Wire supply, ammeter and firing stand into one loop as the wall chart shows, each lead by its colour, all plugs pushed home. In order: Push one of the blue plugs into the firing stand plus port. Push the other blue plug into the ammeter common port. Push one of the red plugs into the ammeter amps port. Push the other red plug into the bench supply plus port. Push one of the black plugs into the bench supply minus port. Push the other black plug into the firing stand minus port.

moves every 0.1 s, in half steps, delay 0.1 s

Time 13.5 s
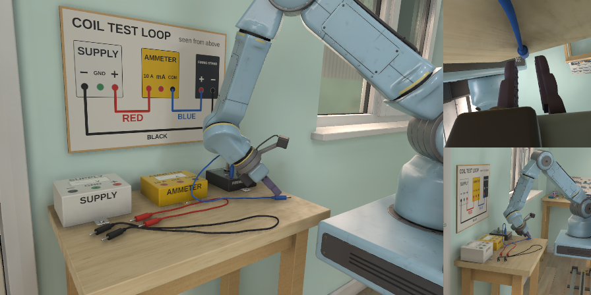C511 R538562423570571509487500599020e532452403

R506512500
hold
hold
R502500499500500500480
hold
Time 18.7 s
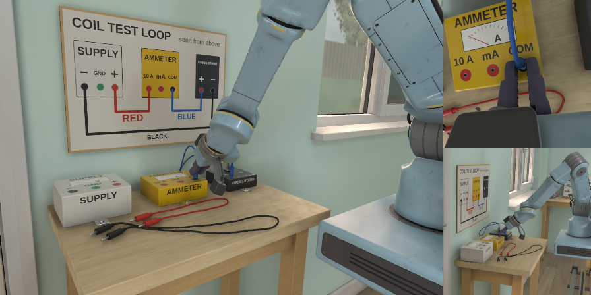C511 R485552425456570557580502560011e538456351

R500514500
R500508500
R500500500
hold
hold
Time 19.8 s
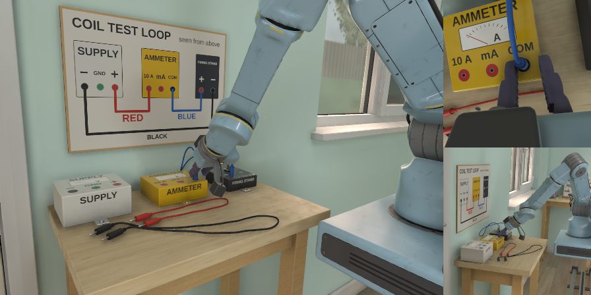C511 R485552425457570557580501560025e538455351

R504478490
R506460478497504497500
R505448465491514493500
R502450458483524490500
R499466461472534485500
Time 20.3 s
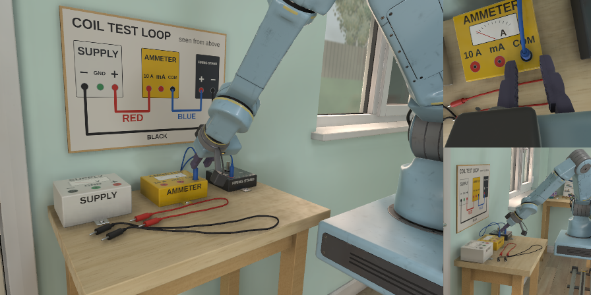C511 R486542419463574556584502554025e547449347

R496484469465542484500e501482530
R494494474459548484500e486486545
R494498474458550487500e477492550
R492502475456550492500
R489504474453552496500
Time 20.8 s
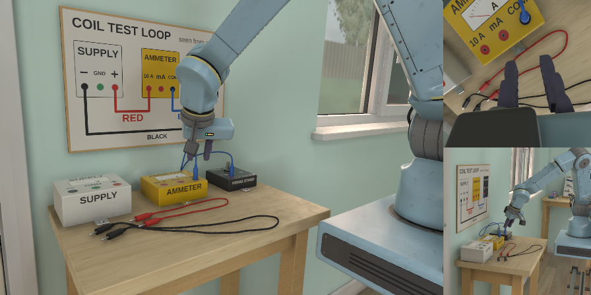C511 R485539411493593536599502514025e545445358

R488506475452552500500
R484508476455550506500
R482508477454550510500
R482510477456552514500
R480512478456552518500
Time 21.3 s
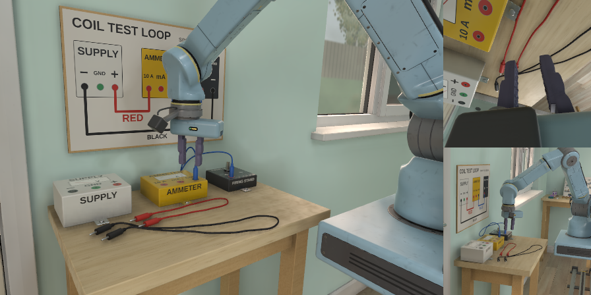C511 R481540404497600495594502466025e540444371

R478512479457550522500e495498530
R476514484463550526500e496500521
R475518482466550529500e498496522
R478518488471546529500e496498523
R479520491475542528500e494502518
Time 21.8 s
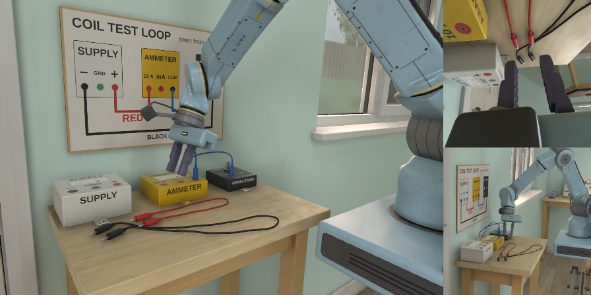C511 R475545398462587469565501424025e540443378

R479524491479540528500e486514502
R477532492483536527500e475532476
R479538491486532525500e467544466
R483540496492520516500
R491534499497510508500
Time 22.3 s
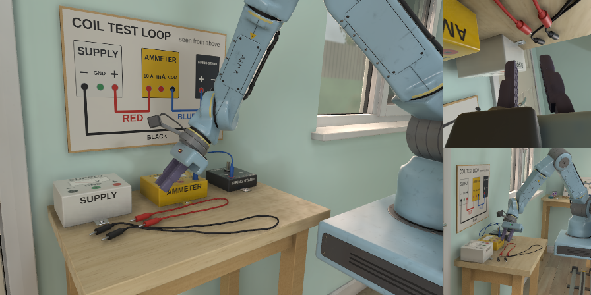C511 R469553396436571472540500408025e533451373

R496522500
R499510498
hold
hold
hold
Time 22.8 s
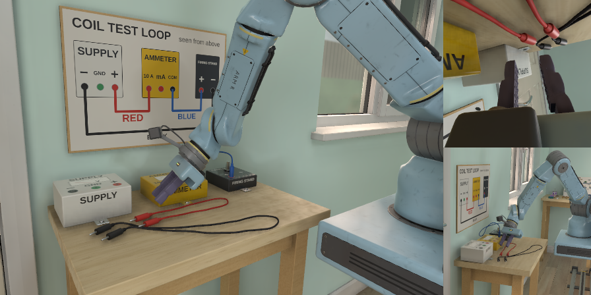C511 R468556395435571473539500408025e531454373

R489510494500492500500
R476520488500484500500
R473526487500484500500
R477526486500488500500
R482526488
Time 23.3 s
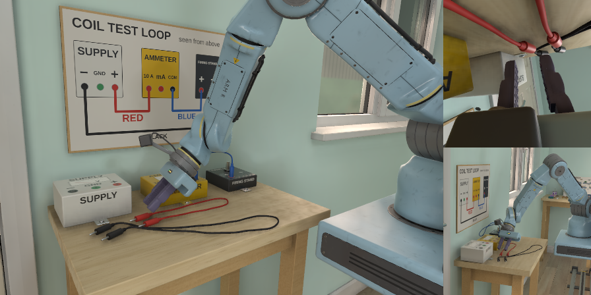C511 R463561393438571466548500412025e527459375

R486522493
R491514495
hold
R500502500
R500500500500500500475
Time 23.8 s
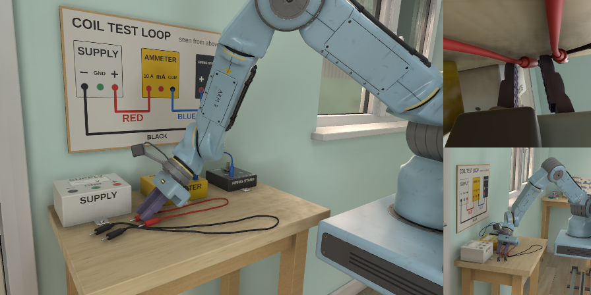C511 R461564392438571466549500413025e525462374

hold
R500500500
hold
hold
hold
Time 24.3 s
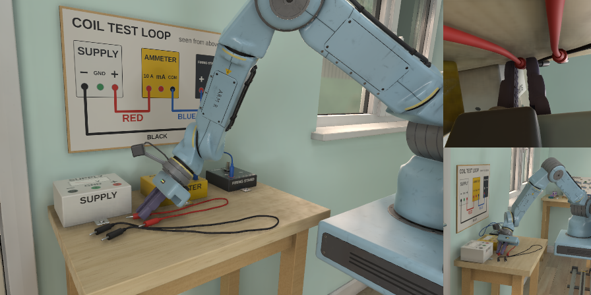C511 R461564392438571466549500413010e525462374

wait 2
R501480502
R503460503501496497500
R507452506506484489500
R507454508513474479500
R509458511518468475500e519474505
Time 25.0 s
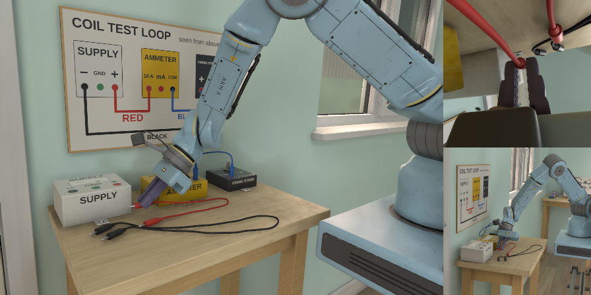C511 R462556393445575463555500417010e530455377

R512466513524462473500e509494485
R511476515527460472500e500506478
R513478516534456471500e497508477
R515480520538452471500e496512476
R512482519540450475500e497514471
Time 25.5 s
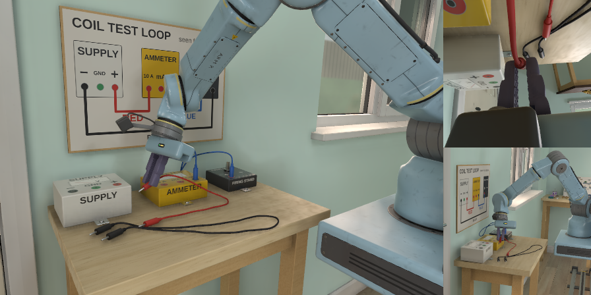C511 R466548397480594472583501443010e531455372

R508484520544450480500
R509484522545448484500
R508488520547450487500
R507488523548450491500
R505488522549450497500
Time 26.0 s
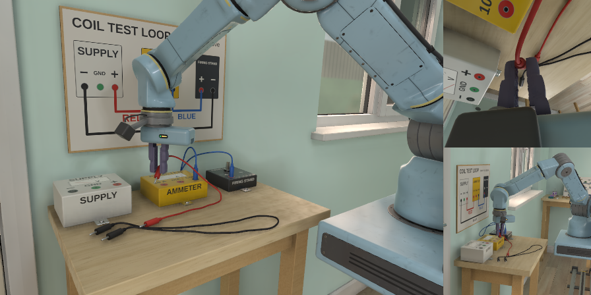C511 R468544403500600509599501488010e532457361

R503490523548448502500
R502492521548450506500
R499494520548450511500
R499496520547450513500
R501502517542452517500
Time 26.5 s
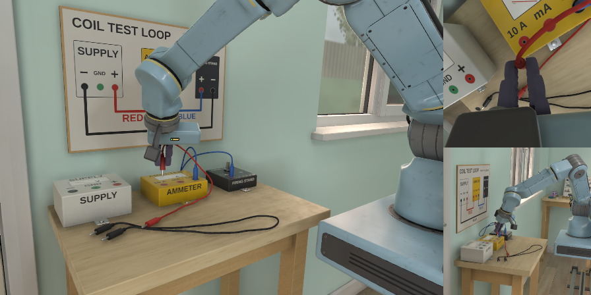C511 R468541409482586547594501535010e539458347

R500508515536458520500
R501516513525472514500
R501524508512486508500
R502520504506494504500
R501510502
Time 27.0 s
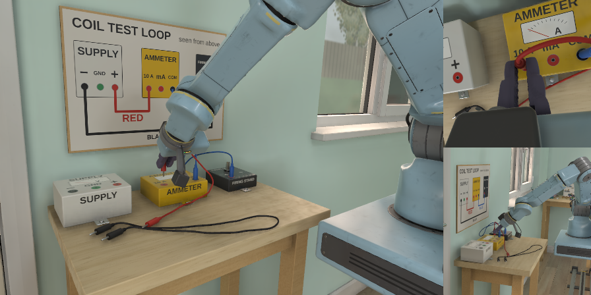C511 R468545413458570557581500559010e540461341

hold
hold
hold
R502506499
R502510499
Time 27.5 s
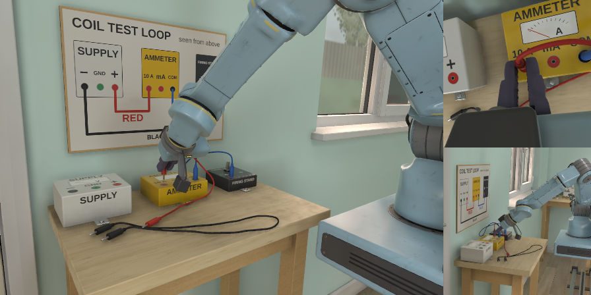C511 R469546412457570558580500559010e540462341

R502512499
R500512500
R500512500
R500512500
R500514500
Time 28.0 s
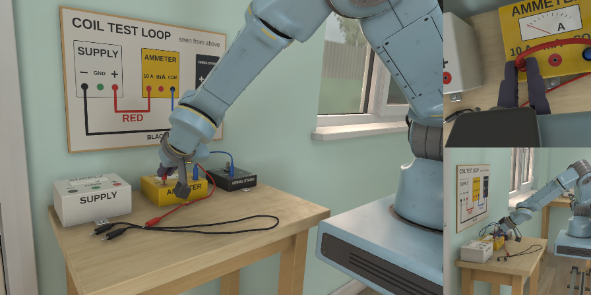C511 R469549412457570558580500560010e538464340

R500520500
R500522500
R500522500
R500522500
hold
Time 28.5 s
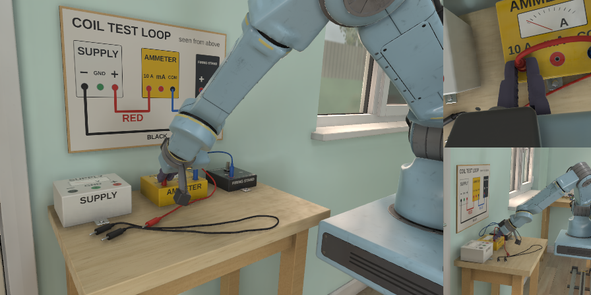C511 R469552412457569558580500559010e537466340

R500508500
R500500500
hold
hold
R502500499499500498511
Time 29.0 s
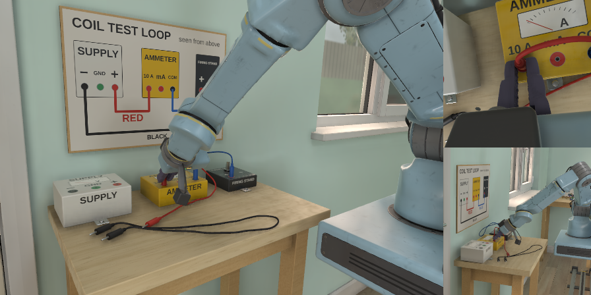C511 R468552412457570558580500559010e537465340

hold
hold
hold
R502496499
R505482491
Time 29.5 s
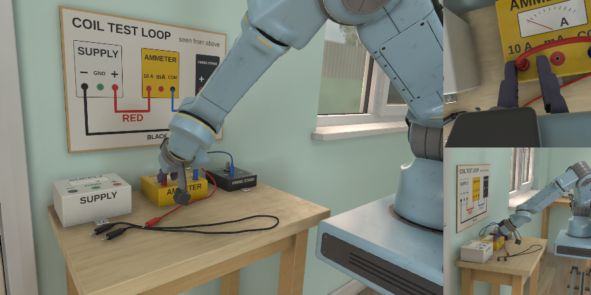C511 R469551412458570557580500559021e537465340

R510464483498502501500
R516452470489510494500
R518452465477520486500
R517468467466530479500
R513488473456538477500
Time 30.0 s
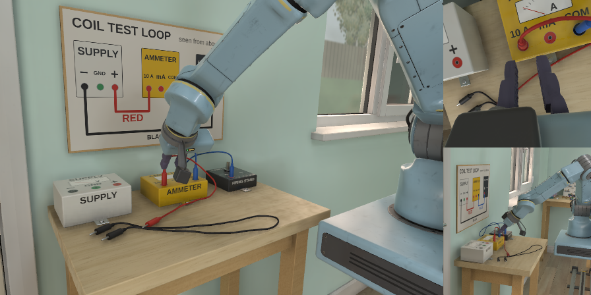C511 R473541405472582550588501548021e544455342

R510502477450544477500
R509508479447544483500
R505510481445542488500
R503510481444542490500e472492574
R501512482442542496500e476494574
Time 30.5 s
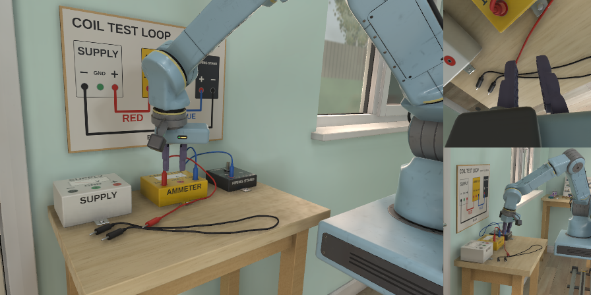C511 R475542399499599510600500508021e538451361

R499516481444542499500
R496516484443544504500
R494516485444542510500
R494518485446542516500
R493522488447542518500
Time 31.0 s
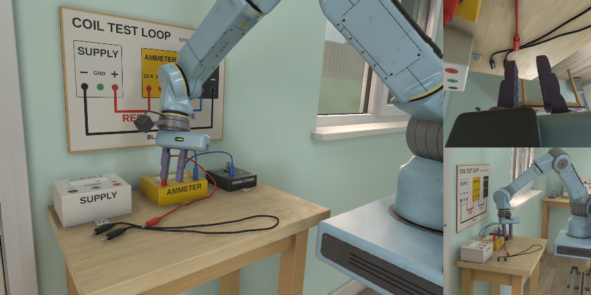C511 R474547394487592462595501469021e534449380

R489526489450542520500
R489528494457538522500e483514548
R493530494470526517500
R494530496487512510500
R497522499493506505500
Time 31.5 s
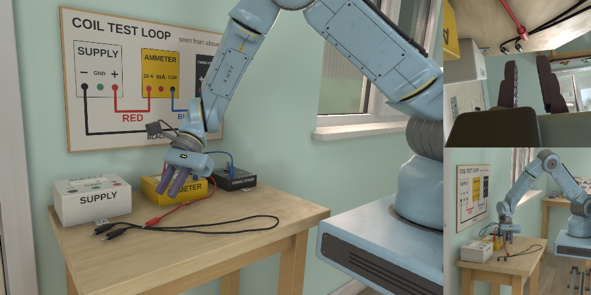C511 R472554392461572442583500444021e530453390

R500510500
R500502500
hold
hold
hold
R493512488
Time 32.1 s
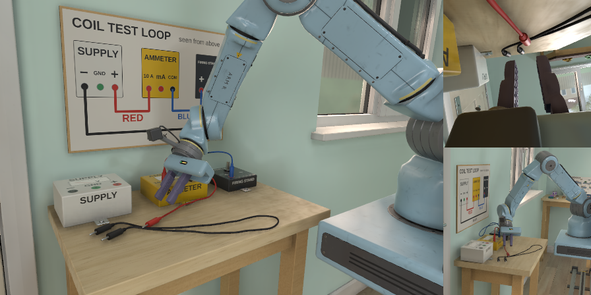C511 R472555391460571442582500443021e529454391

R486522476500498500500
R484528472
R487528479500498500500
R491526484
R493522488
